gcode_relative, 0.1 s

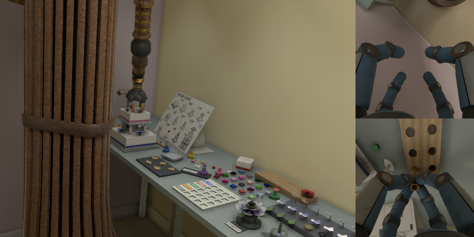R 619 -84 97, 0 0 -100, 93 -37 0, 12, tips 0 -16 179, 15 0 180, 0 15 180, -16 0 180. L 373 415 427, 0 0 -100, -71 -71 0, 60, tips 0 40 179, 40 0 179, 0 -40 179, -39 0 179. Base. Camera -1574 -714 709, 95 16 -25, 19 -98 10

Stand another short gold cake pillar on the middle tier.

T1 G91 G1 X-0.8 Y0.6 Z16.3 A0.0 B0.0 C0.5 S0.0
T1 M100 (thumb) 0.0 7.3 -4.9
T1 M100 (index) -9.0 -0.1 -9.4
T1 M100 (middle) 0.0 -8.8 -8.6
T1 M100 (ring) 9.9 0.0 -8.5
T2 G91 G1 X0.0 Y0.0 Z0.0 A0.0 B0.0 C0.0 S60.6
